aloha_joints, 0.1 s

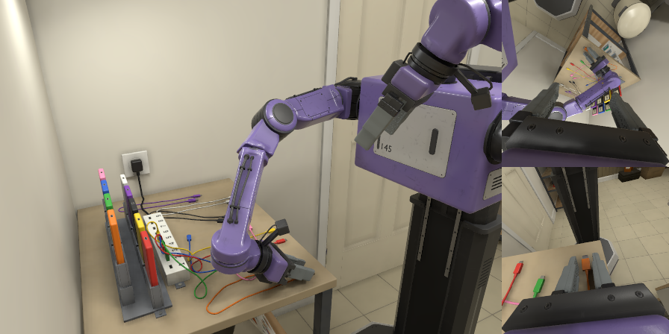R joints 92 -3 38 55 27 -119 76, 398 -33 804, -84 6 -53, 8 100 -1, 28. L joints 153 61 68 129 -21 -81 18, 348 98 1158, 17 -48 -86, 94 34 0, 94. Torso joints 709. Base. Camera 835 520 1343, -45 -81 -37, -87 50 -3
[2.664, 1.061, 1.183, 2.243, -0.363, -1.418, 0.317, 1.00, 1.603, -0.049, 0.663, 0.958, 0.473, -2.083, 1.328, 0.29, 0.709, 0.000, 0.000, 0.000]

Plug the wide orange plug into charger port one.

[2.660, 1.059, 1.182, 2.239, -0.365, -1.417, 0.313, 1.00, 1.584, -0.053, 0.659, 0.938, 0.473, -2.081, 1.324, 0.00, 0.708, 0.000, 0.000, 0.000]
